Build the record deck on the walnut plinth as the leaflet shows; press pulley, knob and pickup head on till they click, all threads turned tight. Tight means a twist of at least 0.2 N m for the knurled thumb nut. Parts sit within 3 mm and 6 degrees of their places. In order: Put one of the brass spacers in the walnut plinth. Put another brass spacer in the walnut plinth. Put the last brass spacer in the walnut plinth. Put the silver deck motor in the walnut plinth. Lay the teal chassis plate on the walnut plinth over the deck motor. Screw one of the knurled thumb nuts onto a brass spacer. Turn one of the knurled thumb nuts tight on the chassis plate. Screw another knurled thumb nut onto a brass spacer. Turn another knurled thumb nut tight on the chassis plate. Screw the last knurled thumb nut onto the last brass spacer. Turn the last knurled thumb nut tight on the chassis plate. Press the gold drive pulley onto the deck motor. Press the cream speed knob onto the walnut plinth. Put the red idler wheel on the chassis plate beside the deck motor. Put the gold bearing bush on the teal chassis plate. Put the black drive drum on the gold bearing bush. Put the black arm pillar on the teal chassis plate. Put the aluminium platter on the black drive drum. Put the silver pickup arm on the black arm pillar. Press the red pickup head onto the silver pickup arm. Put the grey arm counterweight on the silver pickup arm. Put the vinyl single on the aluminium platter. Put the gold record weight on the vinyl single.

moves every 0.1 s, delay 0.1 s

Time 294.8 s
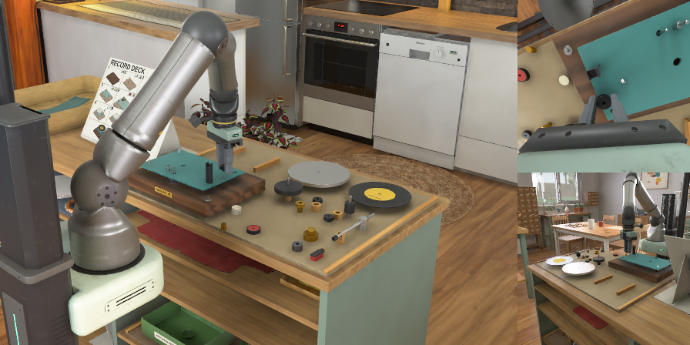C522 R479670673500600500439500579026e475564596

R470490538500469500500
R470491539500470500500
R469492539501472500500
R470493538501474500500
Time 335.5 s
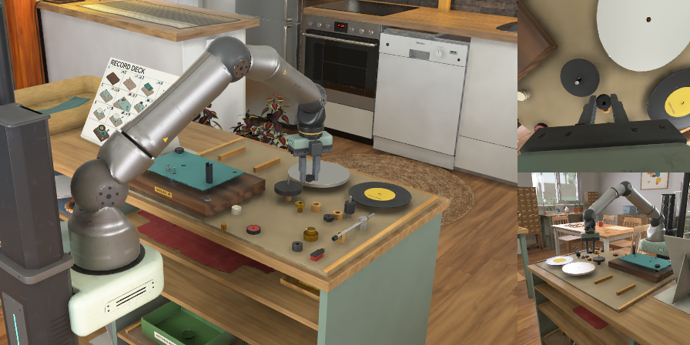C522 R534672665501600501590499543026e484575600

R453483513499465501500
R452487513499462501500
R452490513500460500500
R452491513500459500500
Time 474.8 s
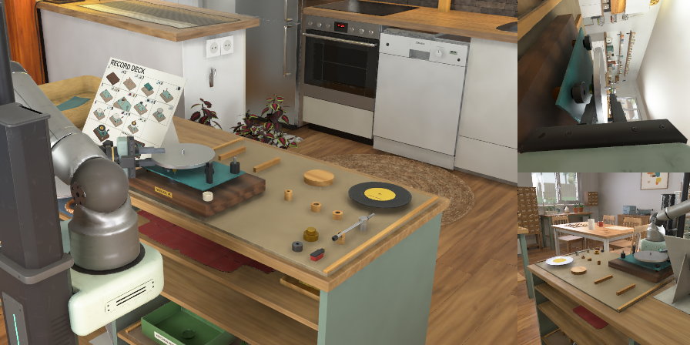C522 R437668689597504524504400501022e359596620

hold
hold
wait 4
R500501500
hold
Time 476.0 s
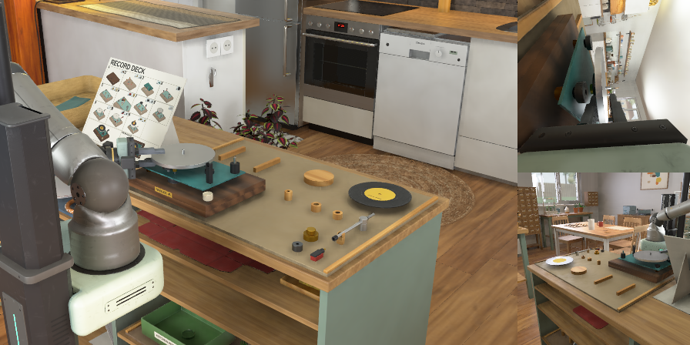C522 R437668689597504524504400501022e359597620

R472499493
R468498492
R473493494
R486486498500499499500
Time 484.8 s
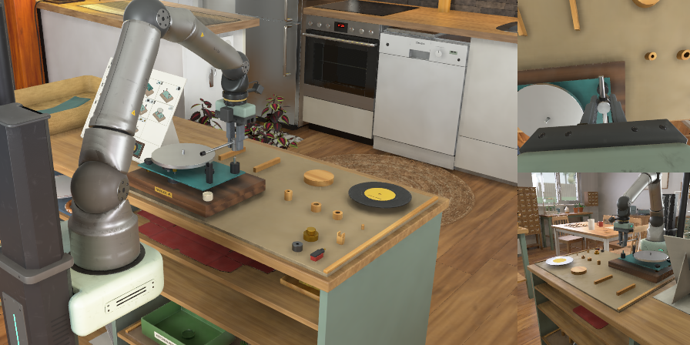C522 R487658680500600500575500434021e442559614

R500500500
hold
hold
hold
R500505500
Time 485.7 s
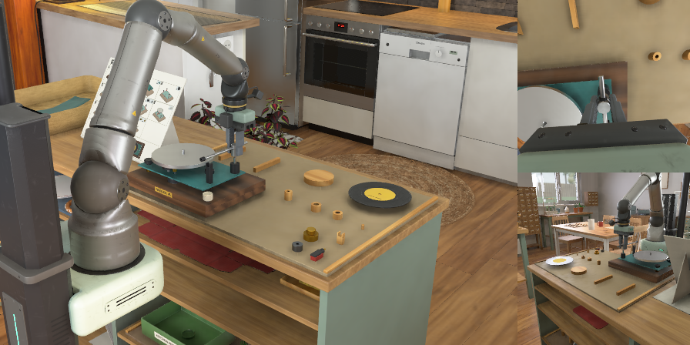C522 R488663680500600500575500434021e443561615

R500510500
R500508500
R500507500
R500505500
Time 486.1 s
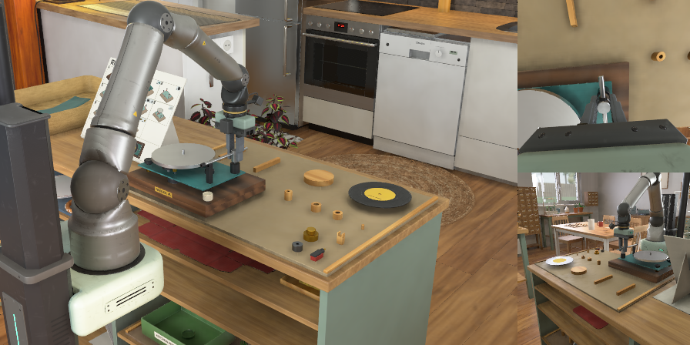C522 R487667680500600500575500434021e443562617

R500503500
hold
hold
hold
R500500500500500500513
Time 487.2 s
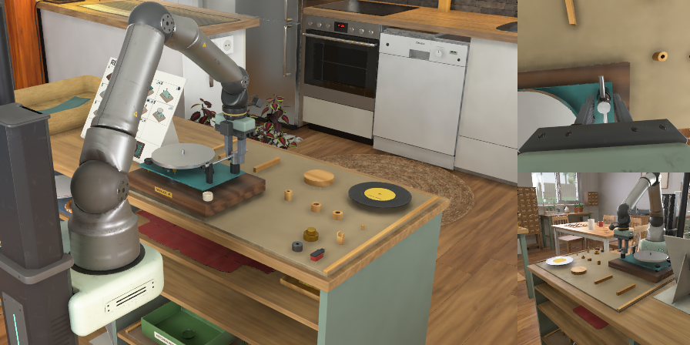C522 R487668680500600500575500434034e443562617

R501482498
R504469491
R510462482
R516468470
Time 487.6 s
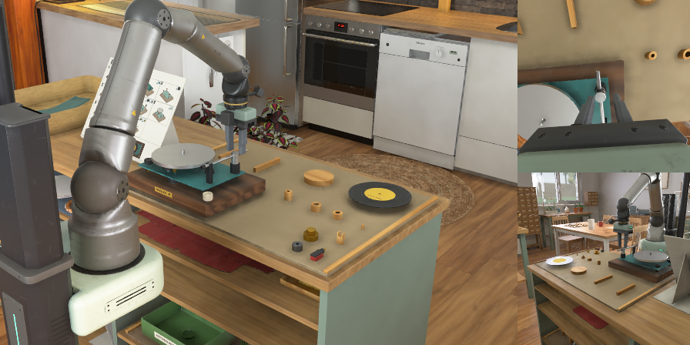C522 R490656676500600500576500434034e442557610

R521480460
R524492455
R525500454500500500497
R526505454
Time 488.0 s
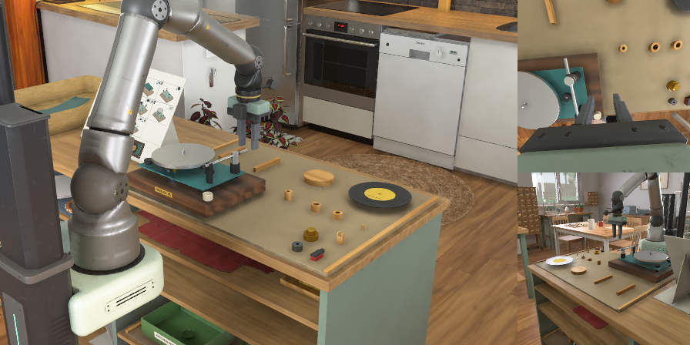C522 R500651657500600500576500434034e444551599

R525508454
R524512455500501500500
R524514456e508499492
R524515455
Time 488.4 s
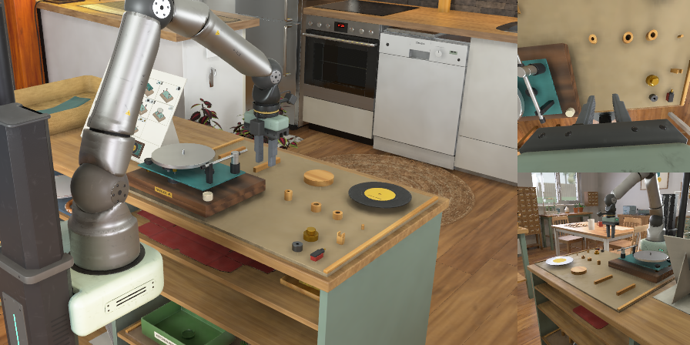C522 R511656637500600501575500434031e448549593

R523517456
R524518456
R523519457
R523520457
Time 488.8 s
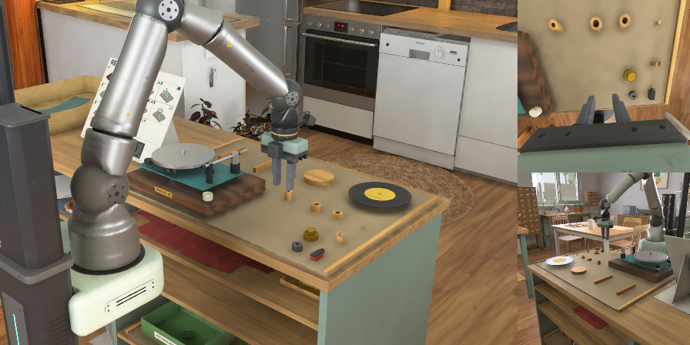C522 R521663619500600501575500434031e453550591

R523521457
R523522458
R522523459
R521523462
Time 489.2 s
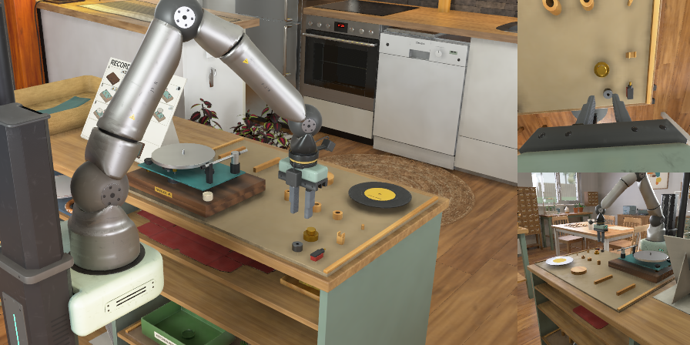C522 R532674598500600500575500434031e466555587

R518521467
R512516477
R507511486
R504506494
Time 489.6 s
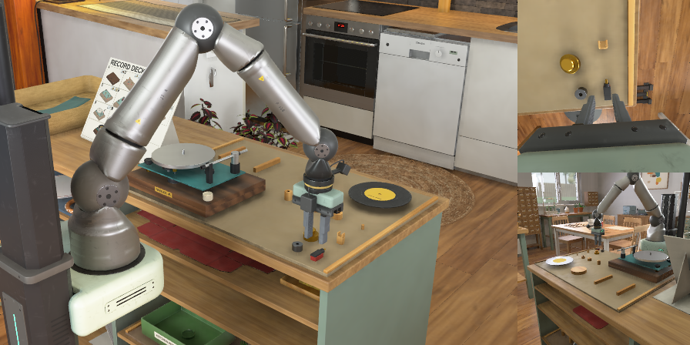C522 R538681587500600500575500434031e474559584

R501504497
hold
R500500500
hold
hold
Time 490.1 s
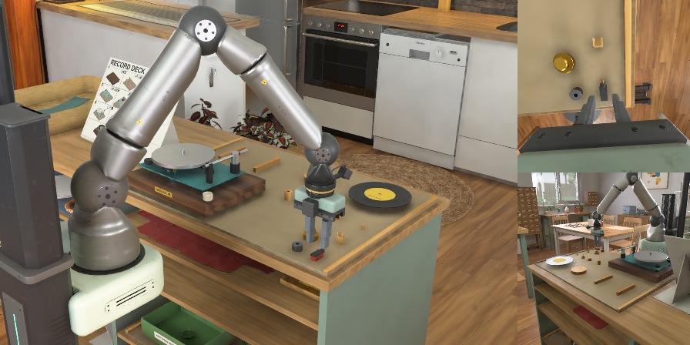C522 R538682586500600500575500434031e475559584

hold
R500505501
R501511501500499500500
R501516500
R500517500
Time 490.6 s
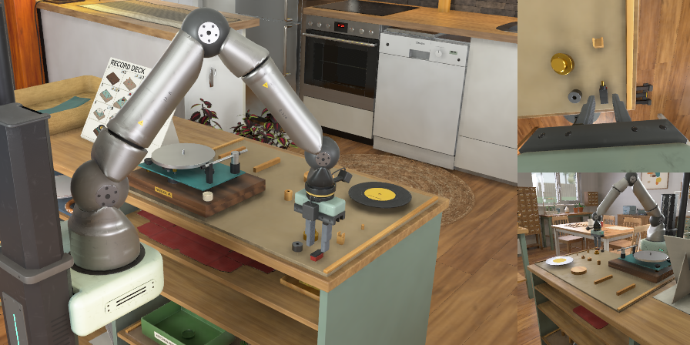C522 R539687587500600500576500435031e477561585

R500514500
R500509500
R500505500
R500502500
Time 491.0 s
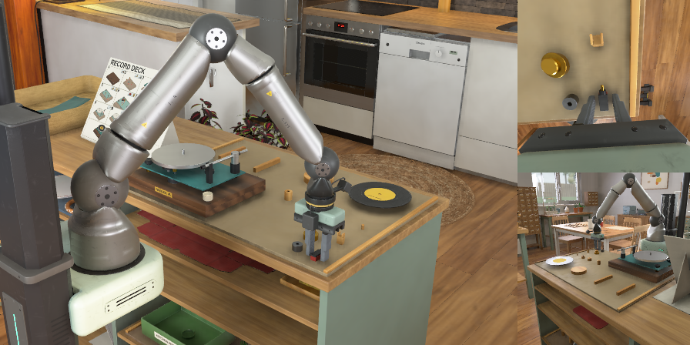C522 R539691587500600500576500434031e480564586

R500501500
R500500500500500500476
R500500500
hold
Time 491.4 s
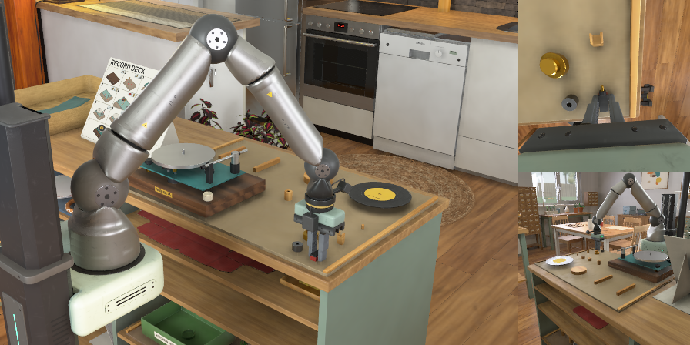C522 R539691587500600500576500434015e480564586

hold
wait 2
R498492501
R495484504
R485476512
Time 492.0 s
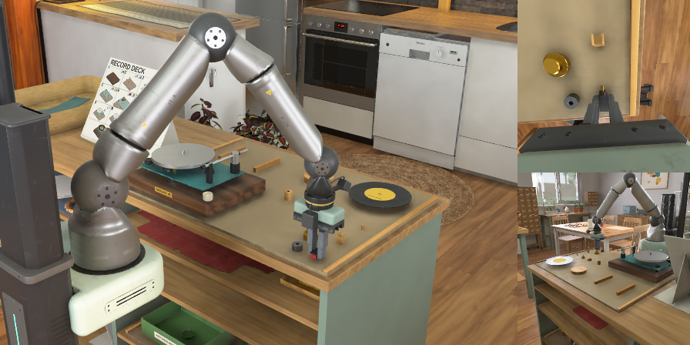C522 R538688588500600500576500434015e477561585

R475472520
R468473525
R465477527
R463481529
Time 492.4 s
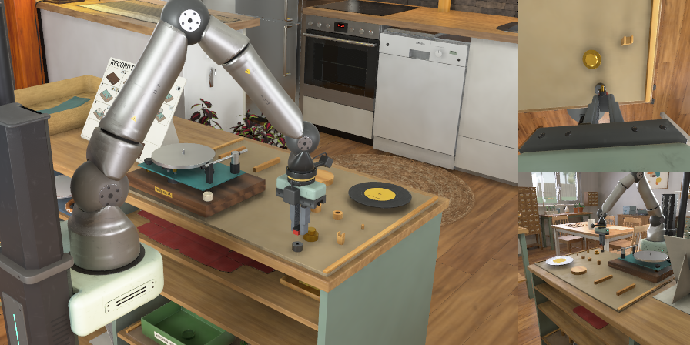C522 R524676598501600500576500434015e462552586

R462483530
R461484530
R461485530
R461487531
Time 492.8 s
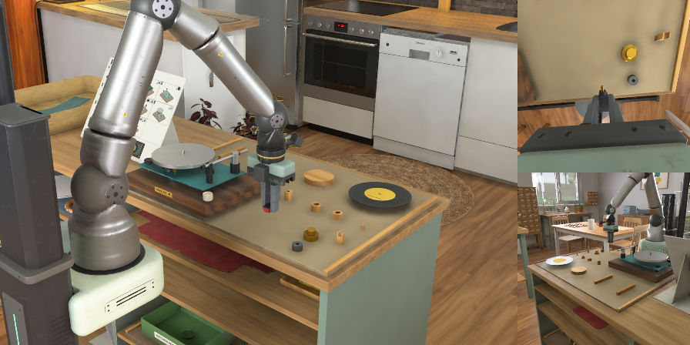C522 R507669611501600500575500434015e448546585

R461488531
R461488531
R460489531
R460491531
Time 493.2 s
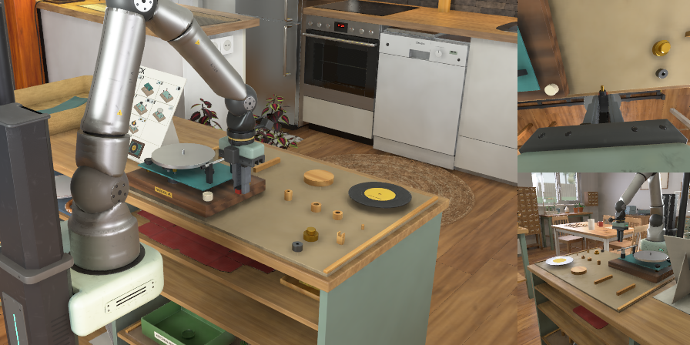C522 R489664625501600500576500434015e438543582

R460491531
R460492531
R461493531
R464495529
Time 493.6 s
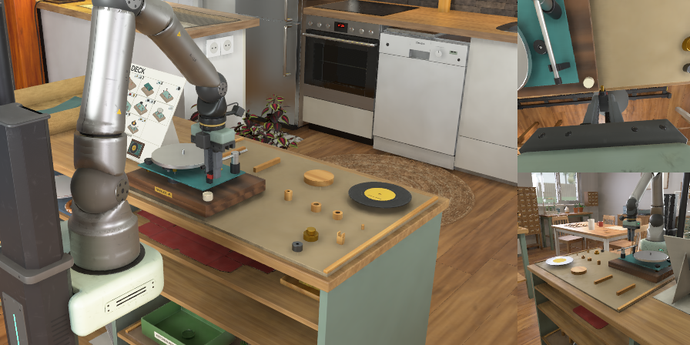C522 R471660639500600500575500434015e432543582

R468497525
R477500518
R486502511e494501508
R493502506e496501506
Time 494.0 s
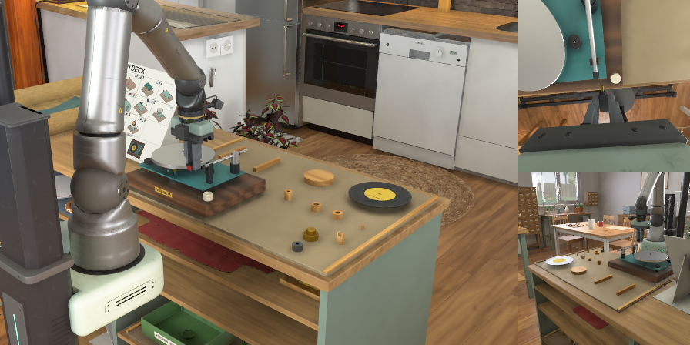C522 R460660647500600500575500434015e429543585

R497501503
hold
hold
hold
hold
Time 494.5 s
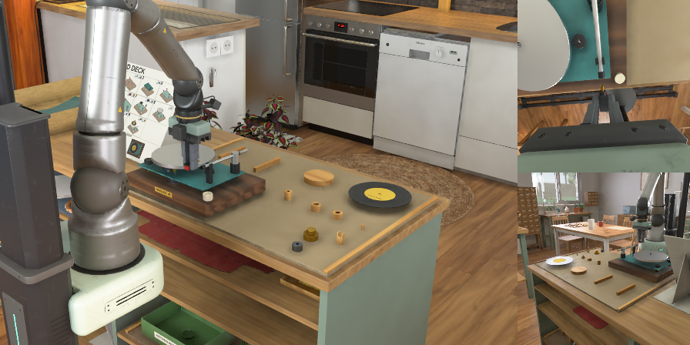C522 R460660648500600500576500434015e429543585

hold
R500505500
R500510501
R500512501
R500511501
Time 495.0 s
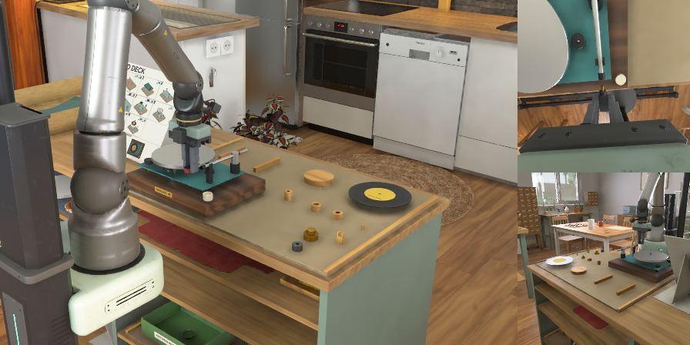C522 R459664648500600500576500434015e430544588

R501507501
R502504502
R503501503
R503500503
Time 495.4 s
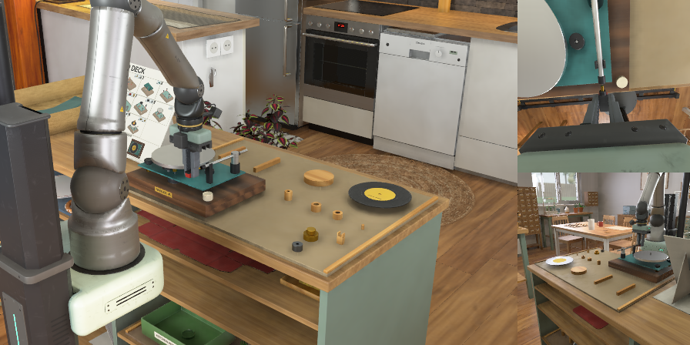C522 R460666649500600500576500435015e431545590

R503500503
R503500504
R503500504
R503500502
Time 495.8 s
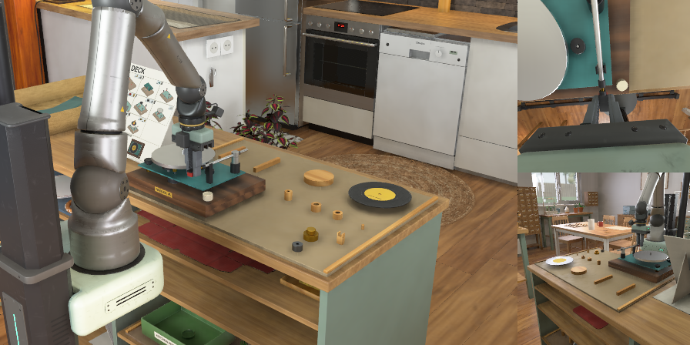C522 R461666651500600500576500435015e431545592

hold
hold
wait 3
R503501504
R504501505
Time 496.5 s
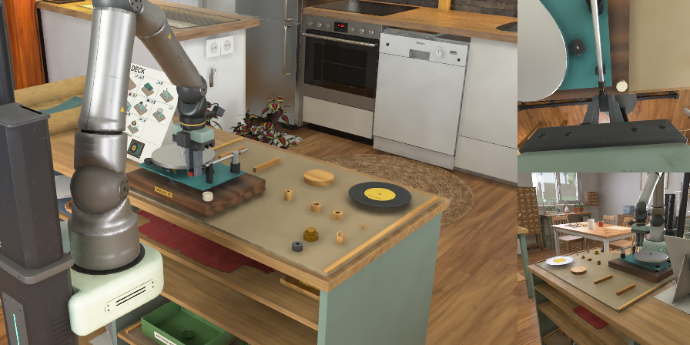C522 R462666651500600500576500435015e431546592

R505500506
R505500506
R504501505
hold
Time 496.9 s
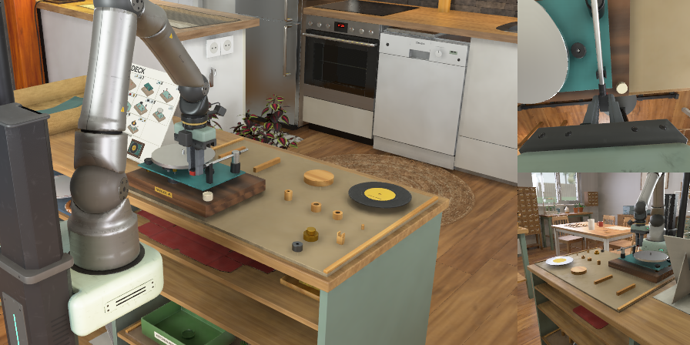C522 R462665652500600499576500435015e432546593

R504501504
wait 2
R502501502
R500501500
R498501498
R497501497
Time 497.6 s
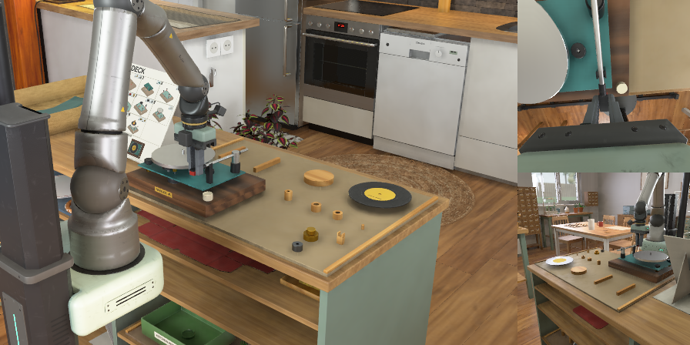C522 R462665652500600500576500434015e431546592

R497500497
R498500498
hold
hold
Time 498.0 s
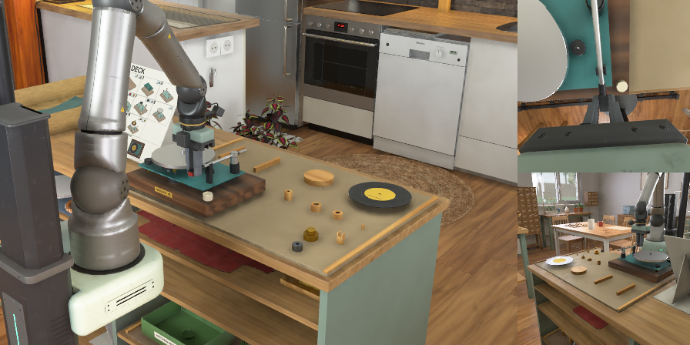C522 R461666651500600500576500434015e431545592

hold
R501500500
R503500501499500500512
R503500502
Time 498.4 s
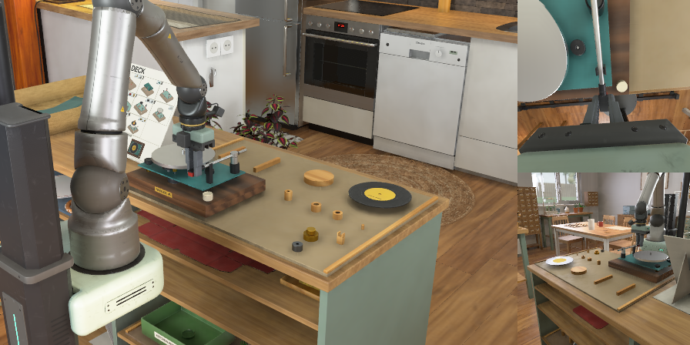C522 R462666651500600500576500435027e431546592

hold
R500499500
hold
hold
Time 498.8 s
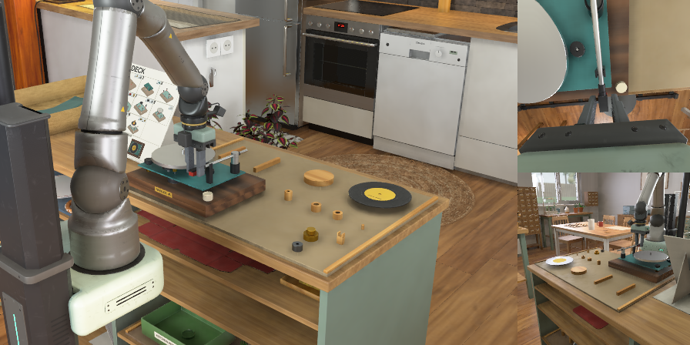C522 R462666651500600499576500434027e431546592

hold
R501492500
R503484498
R512480489498500502500
R523480480496500504500
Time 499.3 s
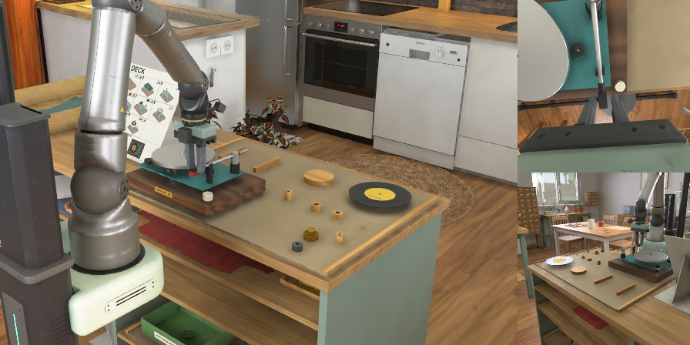C522 R463661650500600499576500435027e431544588

R532488473493500507500
R536497469490500509515
R539504467488500510500
R538507466488500510500
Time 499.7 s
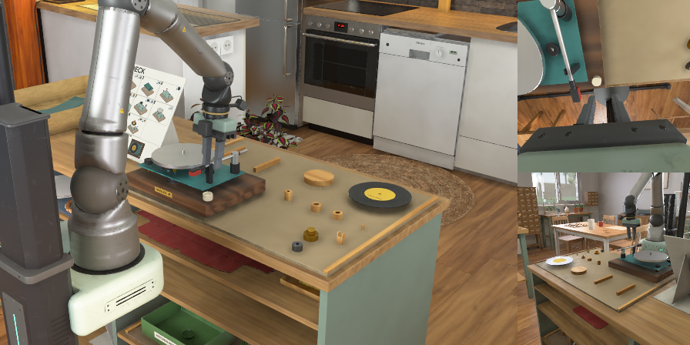C522 R478657638488598487576500434042e439546591

R538509466487500510500
R537510466487500511500
R537512467486500512500
R537513467486500511500
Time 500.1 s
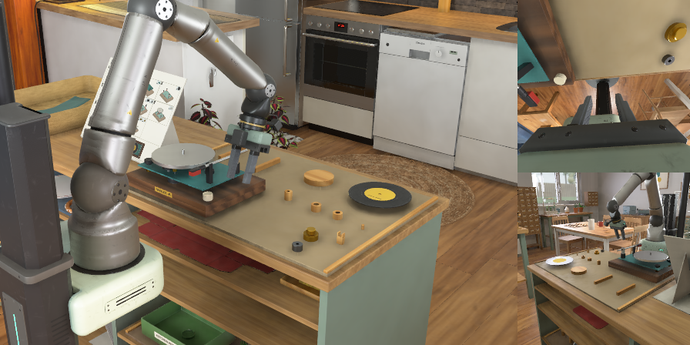C522 R495661622472591468575500434042e454555602

R536515468487500511500e537532523
R536516467488500511500
R536518468488500510500
R535519470489500509500
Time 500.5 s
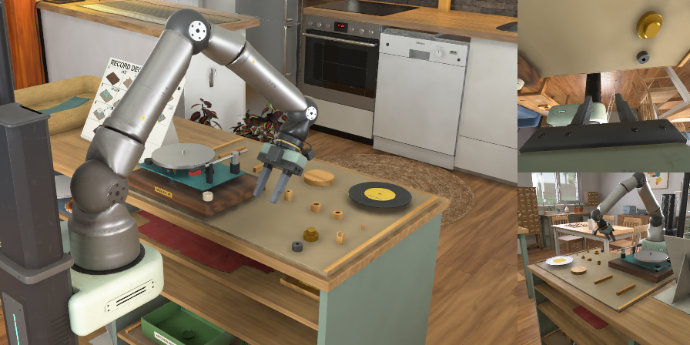C522 R512667608457576452575501434042e472571610

R531520474491500507500
R526521478493500505500
R518518485496499503500
R510513492
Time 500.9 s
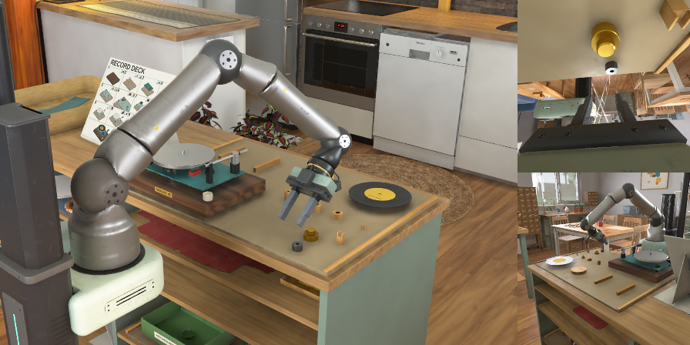C522 R524675598450565443575500434042e483583612

R504508497
R501504499
R500502500
hold
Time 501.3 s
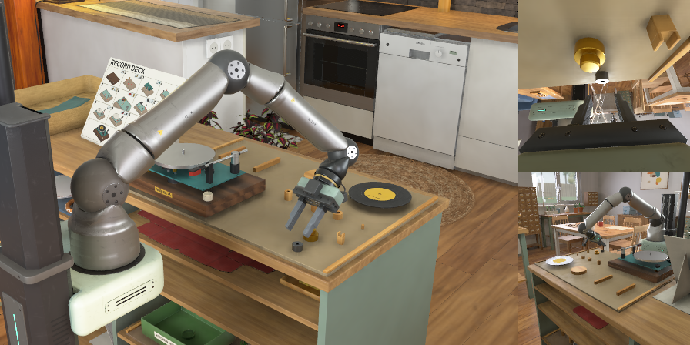C522 R526679596450564442576500435042e486587612

hold
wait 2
R500505500
R500511500
R500517500
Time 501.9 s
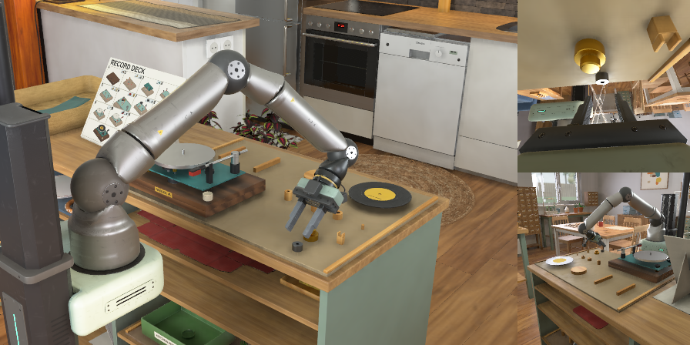C522 R526681596450564442576500435042e487589612

R500520500
R500516500
R500510500
R500505500
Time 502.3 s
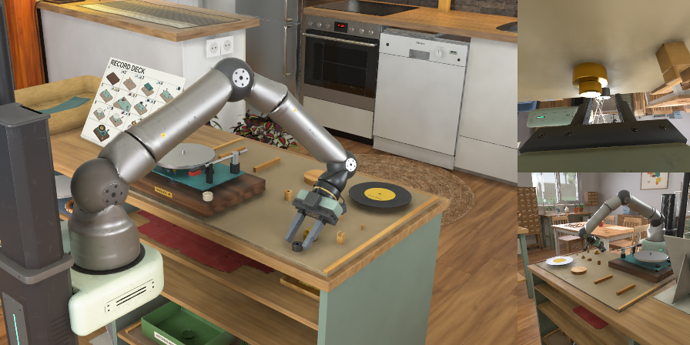C522 R526688596450564442576500435042e489593613

R500503500
hold
hold
R500500500500500500474
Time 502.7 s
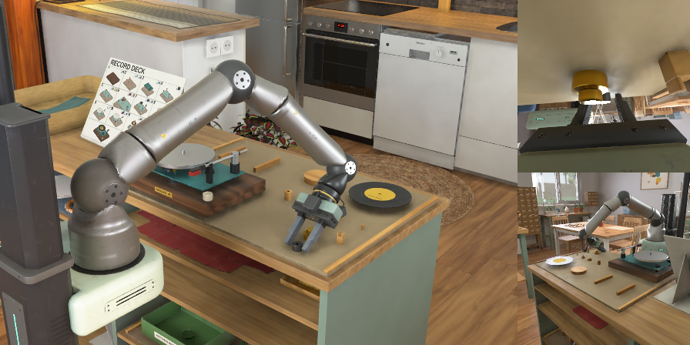C522 R526690596450564442576500435042e489593613

hold
hold
hold
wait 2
R499492503
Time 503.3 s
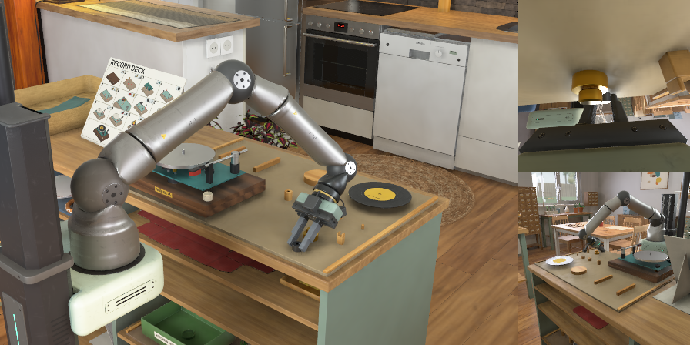C522 R526690596450564442576500435025e489593613

R497483508500500499500
R493476520504500496500
R490472532509500492500
R487471539512500489500
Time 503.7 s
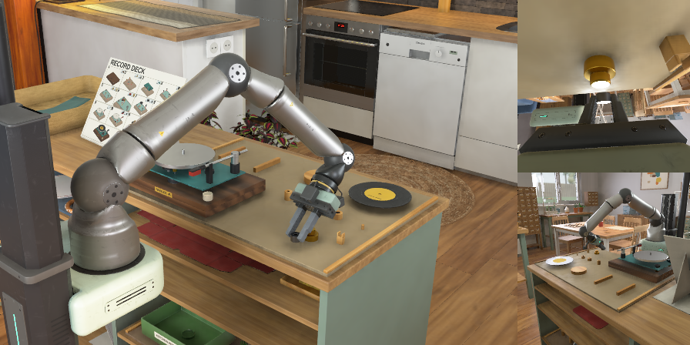C522 R524682602453569445576500435025e482583613

R486473543515500488500
R487475545517500487500
R487476546518501485500
R486477548519501484500e462467487
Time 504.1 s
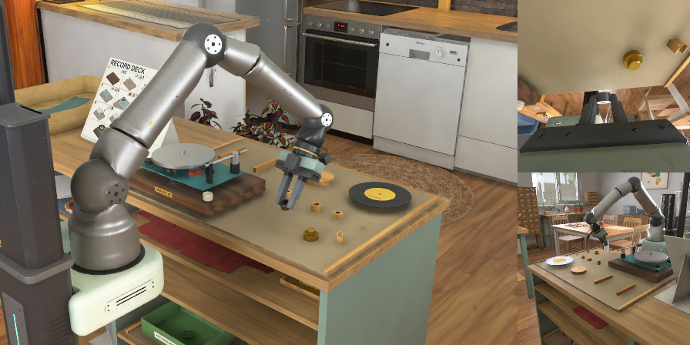C522 R518670621469588464576500435025e467566608

R486478548519500483500
R487479549519500483500
R488480550520500483500
R487482551521500482500
